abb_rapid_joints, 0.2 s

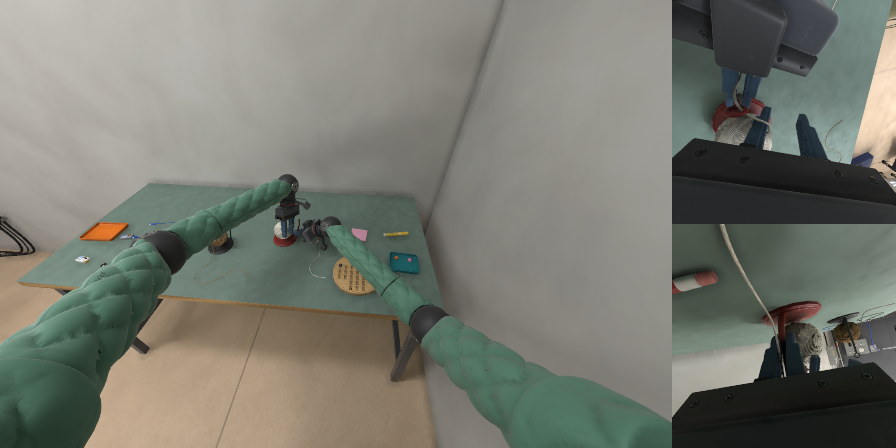R joints 39 6 -41 67 61 -43 -37, 959 138 54, 44 73 -52, -85 53 4, 7. L joints 66 22 -73 58 74 -102 97, 916 173 96, -33 8 -94, -82 46 33, 36. Torso joints 840. Camera 154 -1 788, 76 -4 -65, -4 -100 0
T_ROB_R: MoveAbsJ [38.9,6.4,-41.0,66.8,61.0,-42.9,-36.8], vmax, fine, tool0;
T_ROB_R: g_MoveTo 7.5;
T_ROB_L: MoveAbsJ [65.8,21.5,-73.3,58.4,73.6,-102.3,96.7], vmax, fine, tool0;
T_ROB_L: g_MoveTo 36.4;
Set_torso [840.3];

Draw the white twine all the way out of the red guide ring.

T_ROB_R: MoveAbsJ [38.9,6.4,-41.0,66.7,60.9,-42.8,-36.8], vmax, fine, tool0;
T_ROB_R: g_MoveTo 0.0;
T_ROB_L: MoveAbsJ [64.8,24.0,-72.7,63.4,73.8,-103.2,98.5], vmax, fine, tool0;
T_ROB_L: g_MoveTo 42.4;
